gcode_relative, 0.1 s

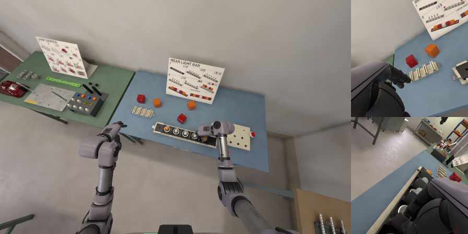R 438 -178 62, -1 4 -100, 15 99 4, 0, tips 15 42 124, 21 54 125, 5 52 125, -12 43 55, -28 40 51. L 400 309 232, 0 0 -100, -100 0 0, 96, tips 15 12 123, 26 -105 124, 5 -106 125, -16 -106 122, -40 -102 103. Base. Head 0 66. Camera 220 0 892, 41 0 -91, 0 -100 0

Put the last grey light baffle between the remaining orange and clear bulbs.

T1 G91 G1 X-0.2 Y-0.3 Z-0.3
